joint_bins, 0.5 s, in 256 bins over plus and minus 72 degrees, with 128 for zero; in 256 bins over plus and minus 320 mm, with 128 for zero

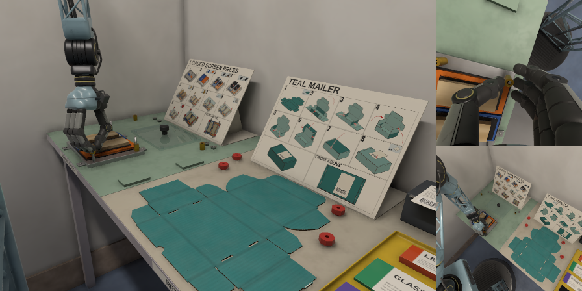R joints 35 53 1 124 -28 17 -132, 402 -271 70, -24 1 -97, -55 82 15, 14, tips 0 -20 175, 30 16 177, 0 17 179, -30 15 178. Torso joints 687. Base. Camera -603 -370 435, 89 -28 -37, -29 -96 1

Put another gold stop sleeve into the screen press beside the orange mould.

127 133 127 126 127 125 130 1 128 128 128 128 128 128 128 128 128 128 128 128 128 128 128 128
